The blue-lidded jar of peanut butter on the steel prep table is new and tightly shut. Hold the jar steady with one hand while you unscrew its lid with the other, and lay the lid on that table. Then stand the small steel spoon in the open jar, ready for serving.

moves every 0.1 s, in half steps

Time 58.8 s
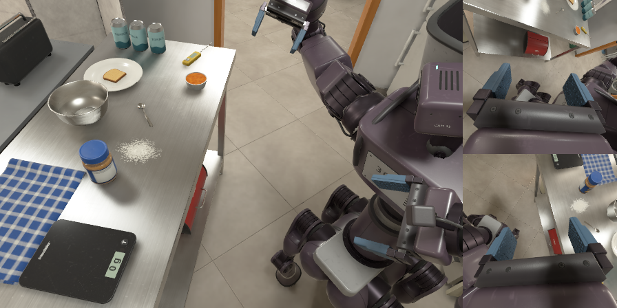C549 R529599427463568436407476529094e572635505 L560608317438556555536459584094e594645231

hold
R488508496492500494500 L493504502
R470518489481502485500 L482510509500502503500
R444532478467502471500 L470516515499502504500
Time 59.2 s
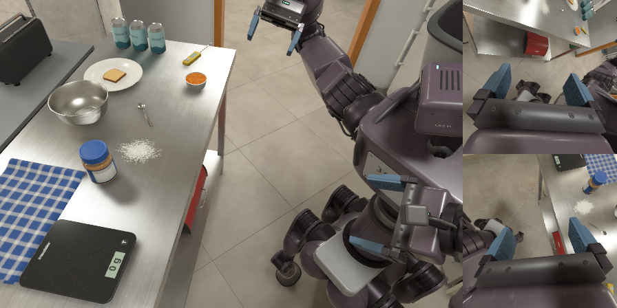C549 R525601425467565431406485531094e572637505 L558610318438556555537459583094e593646232

R420544469454502461500 L462520516499502507500
R405552462445502453500 L454524519499502507500
R399556463440504450500e478542490 L447528524501504508500
R398556461442504448500e469538488 L442530528500504510500
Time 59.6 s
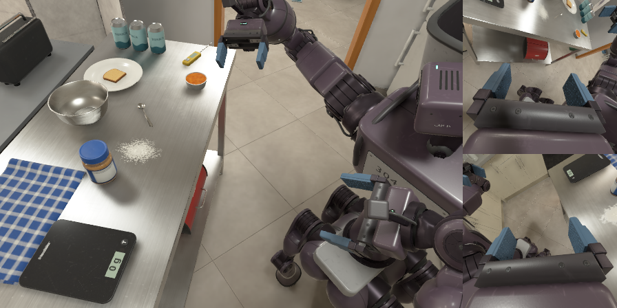C549 R506612418484543411409529530094e569644503 L548615323436552556541462583094e590651235

R396554463442504448500e457536483 L440532526500504510500
R394552463447502445500 L439532528498502512500e482538529
R392552465454502442500 L439532528500502513500e482538529
R390554465464500440500 L438536530500504513500
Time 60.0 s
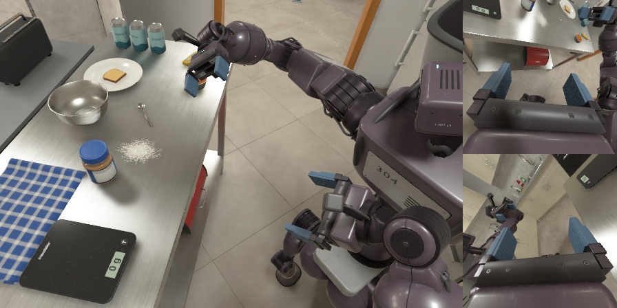C549 R485623410494514401429569514094e558651499 L536621328433548557546465582094e587659241

R389550462472498436500 L436532525500504513500
R391548464480494432500 L441530529500502513500
R390550465485492429500 L441532532500502516500
R385550461496496425500 L438536530500502516500
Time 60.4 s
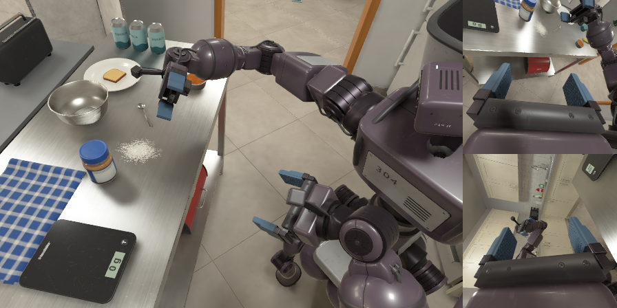C549 R463634403502502400470595501094e539650492 L523628334430541559551471581094e584665247

R385548459508500419500 L437534527500504516500
R398536464520506424500 L445528527502504514500
R416530471527508434500 L450526524500502513500
R430524475532510444500 L455526521500500513500
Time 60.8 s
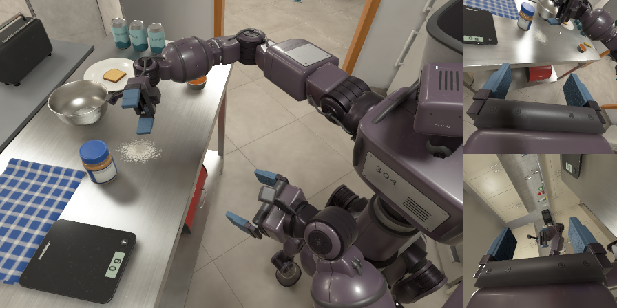C549 R443642397501515401519597515094e522635483 L512634340428534560555476580094e582671253

R442518479533512452500 L459522519501500511500
R451514484534514458500 L462522518501502511500
R456510488531514461500e466472462 L465518518500502510500
R459510487532516464500e468500469 L464520520500502510500e495514519
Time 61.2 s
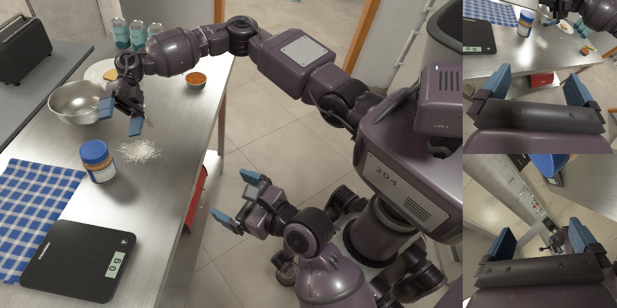C549 R434644394500536407548582532094e513621475 L504638344426528561558480579094e581675258

R460512489536522465500e470504471 L459522519501500511500e495512522
R463504488539524467500e472488467 L458520520502502514500e498510524
R468504492545530467500e471482466 L457526525500502516500e496516527
R463506491549536468500 L446532526500500516500e491518534
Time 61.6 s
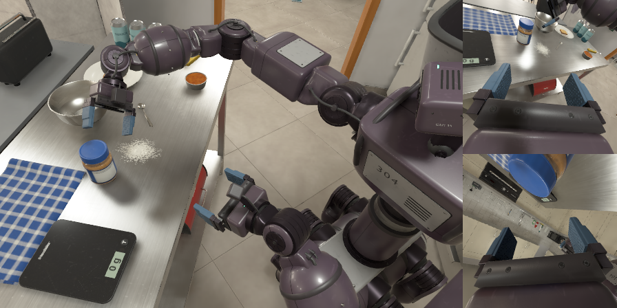C549 R426646392495561421572557540094e507621468 L495643348424521562560485578094e580677263

R465504495554542471500 L442534528501500518500
R473496499557544474500 L443530529501500518500
R476492501557544477500 L445530527502502520500
R475494503557544477500 L443532529502502520500
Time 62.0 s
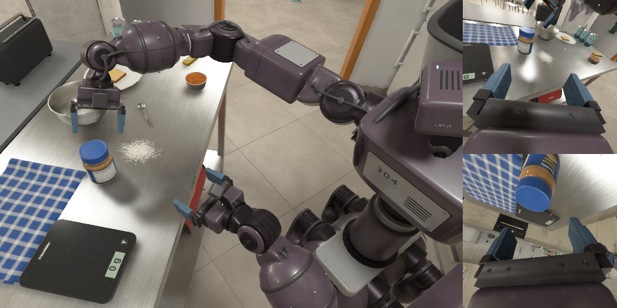C549 R420645393489587452591528530094e500618459 L483649354423510563562492578094e577680270

R475496503558546475500 L449530525501500518500
R477494500558546475500 L457524522500500516500
R482490501553540479500 L466516516500500513500
R487492500542532483500 L473514514500500510500
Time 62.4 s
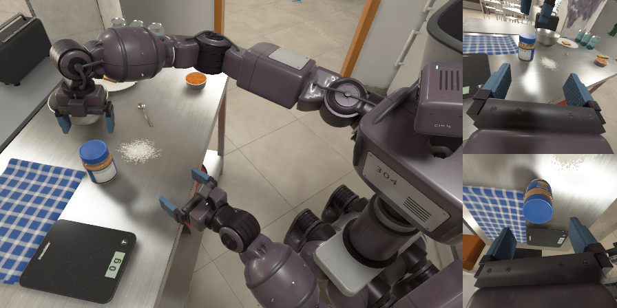C549 R416643393496599490600505507094e491618443 L475654359422502563563499578094e575680276

R492496501527522489500 L481510511501500506500
R497500500515510494500 L491506505500500503500
hold
R500500500501500498500
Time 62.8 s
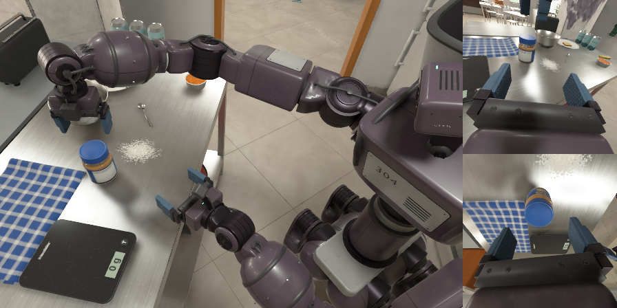C549 R415643393500600500600500500094e488617436 L473655360422500563563500578094e574680278

hold
hold
hold
R500520497
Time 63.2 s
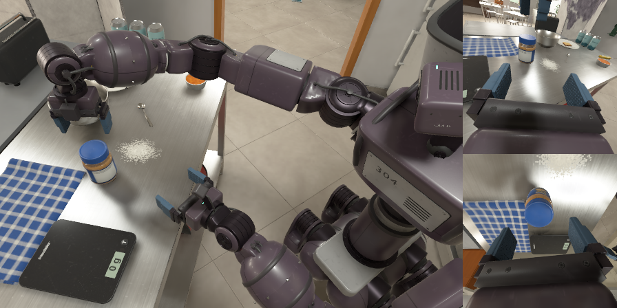C549 R415643393500600500600500500094e488617435 L473655360422500563563500578094e574680278

R498542493
R494562488
R493568487
R496564489
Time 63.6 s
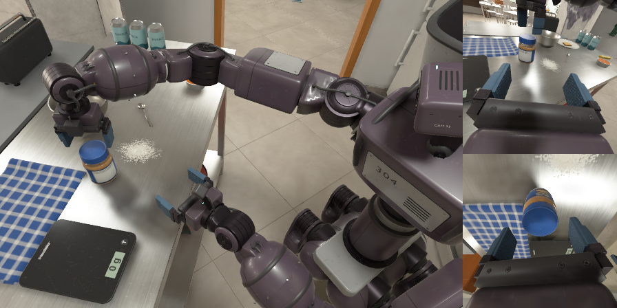C549 R414656391500600500600500500094e487621435 L473655360422500563563500578094e574680278

R498552496 L500498500
R498540499
R500532500
R500520500
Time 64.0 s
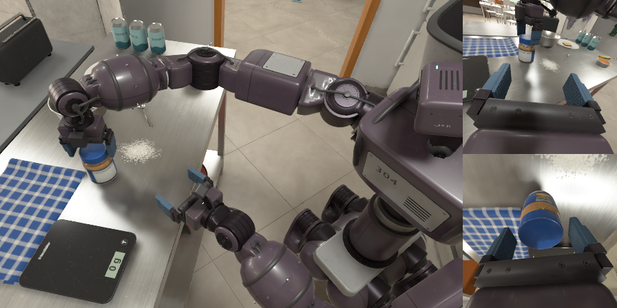C549 R414663391500600500600500500094e487625435 L473655360422500563563500578094e574680278

R500510500
hold
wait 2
R500500500500500500460
R500500500500500500460
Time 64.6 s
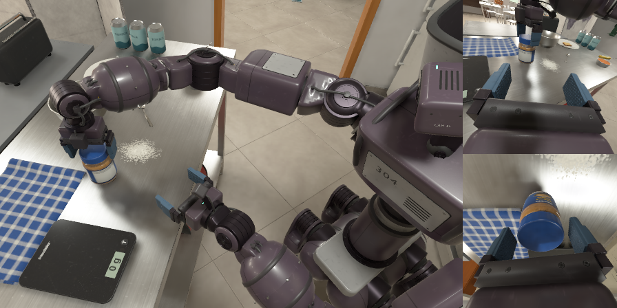C549 R414664391500600500600500500094e487625435 L473655360422500563563500578094e574680278

R500500500500500500460
R500500500500500500460
R500500500500500500460
R500500500500500500490
R507492498500500500490
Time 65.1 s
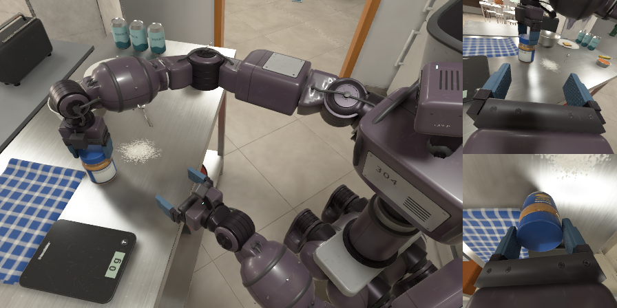C549 R414664391500600500600500500072e487625435 L473655360422500563563500578094e574680278

R522480492500500500490
R545472482
R574476472
R593484464
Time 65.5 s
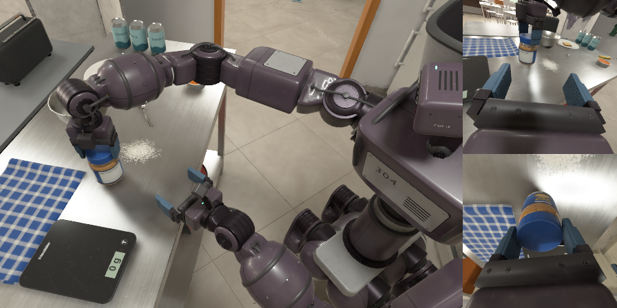C549 R422661387500600500600500500072e489623441 L473654360422500563563500578094e574680278

R600494462
R598494461
R600496462500500500500
R593496464
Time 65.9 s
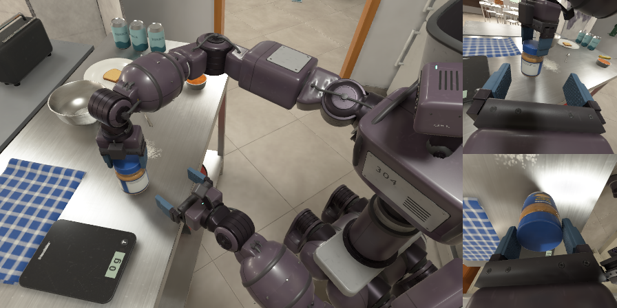C549 R440661380500600500600500500072e493621449 L473655360422500563563500578094e574680278

R583500467
R561508475
R533514488
R511512496
